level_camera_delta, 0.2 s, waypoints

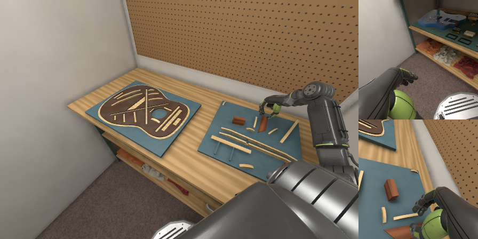R 434 467 490, 0 100 0, -39 0 92, 21, tips 15 29 124, 24 65 126, 6 65 125, -10 40 66, -21 39 59. L -255 660 -76, 37 92 11, 58 -14 -80, 96, tips 15 12 123, 21 -106 124, 4 -106 125, -13 -107 122, -28 -104 102. Base. Head -29 46. Camera 1433, 0 72 70, 100 0 0

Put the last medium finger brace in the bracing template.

R547505483499491500499t500500500m500500500r500500500l501500499 L500500500t500500500 B500500500 E501500
